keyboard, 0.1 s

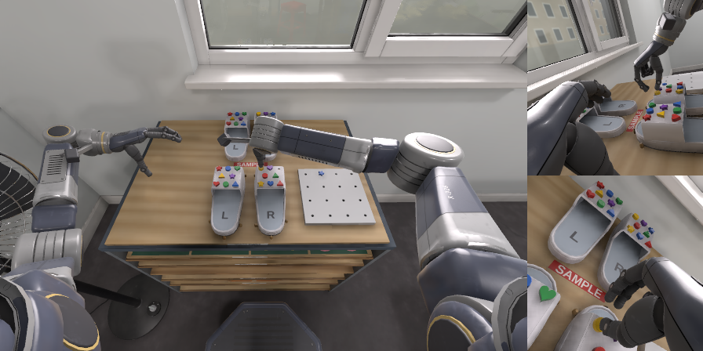R -8 513 465, 0 100 1, 0 -1 100, 18, tips 15 30 125, 24 63 125, 6 63 125, -10 41 65, -21 40 58. L -298 466 433, 65 76 -8, -67 53 -52, 96, tips 15 23 117, 21 -116 118, 4 -117 119, -12 -117 115, -28 -114 95. Base. Head 0 52. Camera 622, 0 79 61, 100 0 0

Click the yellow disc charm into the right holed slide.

R> f6 x1 little 0 -1 1 L> x1
